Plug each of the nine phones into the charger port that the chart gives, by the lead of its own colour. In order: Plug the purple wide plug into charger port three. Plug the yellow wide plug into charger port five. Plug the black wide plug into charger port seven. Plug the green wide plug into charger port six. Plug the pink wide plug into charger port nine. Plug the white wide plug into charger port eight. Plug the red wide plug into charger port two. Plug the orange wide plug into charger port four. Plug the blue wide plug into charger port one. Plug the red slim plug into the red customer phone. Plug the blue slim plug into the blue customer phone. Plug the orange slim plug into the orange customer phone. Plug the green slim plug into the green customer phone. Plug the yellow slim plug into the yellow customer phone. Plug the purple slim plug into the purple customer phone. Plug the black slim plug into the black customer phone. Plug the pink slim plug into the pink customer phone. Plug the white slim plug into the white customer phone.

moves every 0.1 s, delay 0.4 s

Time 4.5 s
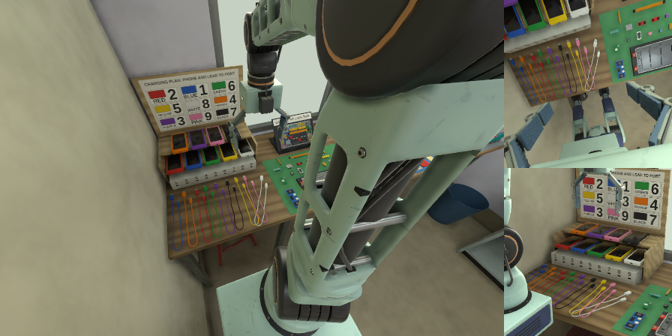C547 R502592361500600499594500533137e519499278

R464540512502500501460
R464540513503500501460
R464540512503500501463
R464540512
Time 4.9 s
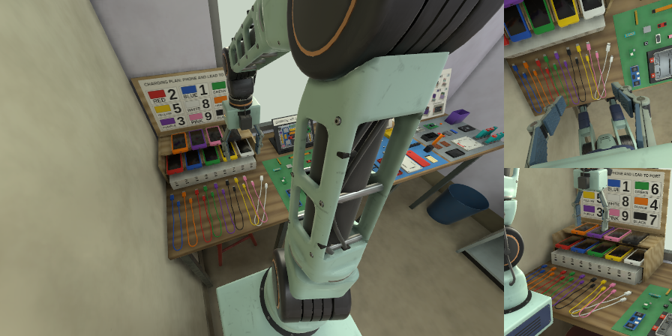C547 R488608365500600501595500533088e517502290

R465540513502500501500
R465541513503500501500
R469543512
R476544512502500501500
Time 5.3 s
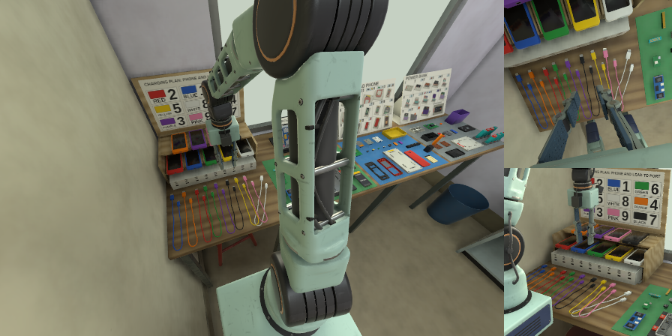C547 R472626370499600503595500533030e511508305

R485538511
R494527508
R498514504
hold
